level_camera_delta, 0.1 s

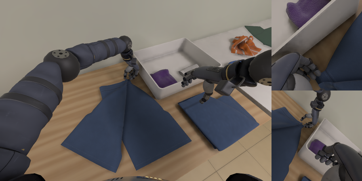R 215 359 268, 0 100 0, -48 0 88, 72, tips 15 3 124, 21 90 126, 4 90 125, -12 91 122, -27 91 109. L -46 543 514, -42 89 -19, -80 -46 -37, 28, tips 15 -25 124, 21 -68 125, 4 -68 125, -12 -69 122, -27 -71 109. Base. Head 0 53. Camera 1392, 0 80 61, 100 0 0

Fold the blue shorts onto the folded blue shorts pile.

R499500500t500499500i500500500m500500500r500500500l500502500 L502479502508495488506t500503500i500497500m500497500r500497500l500497500 B500500500 E500501
